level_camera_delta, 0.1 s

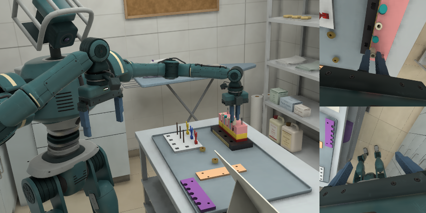R -177 344 854, 0 100 0, -62 0 -79, 110. L 311 582 1434, -1 100 1, 97 0 24, 15. Base. Camera 1573, -2 33 94, 100 6 0

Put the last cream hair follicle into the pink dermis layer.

R500500500 L500505500500500500494 B500500500
